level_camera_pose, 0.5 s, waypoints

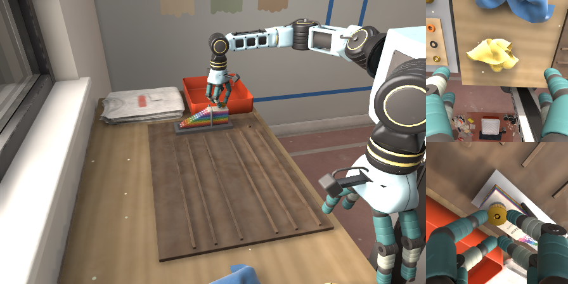R 16 524 1116, 0 100 -1, -61 -1 -79, 20, tips 19 -18 131, 19 18 131, -19 7 127, -19 -7 127. L 216 362 313, 0 100 0, -25 0 97, 112, tips 19 66 131, 19 -66 131, -19 -66 131, -19 66 131. Base. Camera 1434, -1 54 84, 100 1 0
R504631529500600499439499421020t500500500i500500500m500500500r500500500 L554591328500600500475500597112t500500500i500500500m500500500r500500500 B500500500

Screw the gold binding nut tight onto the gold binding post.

R509631530500600500406499533006t500509497i500486495m500498499r500502499
